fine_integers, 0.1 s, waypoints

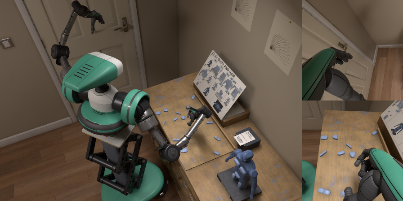R 291 -393 164, -32 35 -88, 90 40 -17, 35, tips 15 12 111, 15 81 112, 6 44 75, -10 40 66, -22 39 59. L 431 306 629, 0 0 -100, -100 0 0, 96, tips 15 12 123, 21 -106 124, 4 -106 125, -13 -107 122, -28 -104 102. Base. Camera -758 -822 1633, 56 37 -74, 47 -88 -9
29126,-39311,16393,-14919,-22019,-1569,3501,1512,1231,11083,1485,8094,11222,649,4370,7471,-979,4046,6598,-2152,3896,5940,43138,30560,62887,22217,-22211,-5,9600,1504,1201,12308,2108,-10567,12423,399,-10620,12530,-1252,-10690,12154,-2812,-10439,10221,0,0,0

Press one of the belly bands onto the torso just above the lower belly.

29645,-36617,13750,-10676,-25596,-424,3468,1462,1288,11017,1470,8088,11225,650,4371,7481,-983,4060,6551,-2128,3924,5915,43089,30555,62883,22222,-22211,-4,9600,1504,1201,12308,2108,-10566,12423,399,-10620,12530,-1252,-10691,12154,-2812,-10438,10221,-14,25,-5
